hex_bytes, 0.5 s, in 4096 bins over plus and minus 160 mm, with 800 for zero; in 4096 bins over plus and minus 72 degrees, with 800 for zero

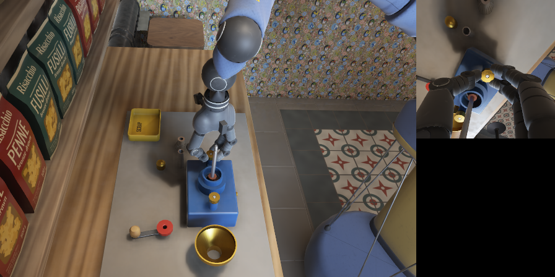R 55 711 627, 0 100 0, 87 0 49, 14, tips 0 -18 175, 15 19 177, -15 17 177. Camera 843, 5 72 69, 100 -7 0

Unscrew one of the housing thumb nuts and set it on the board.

7ED8127FB7FE7F242EFC78006688D180095088F80092E878
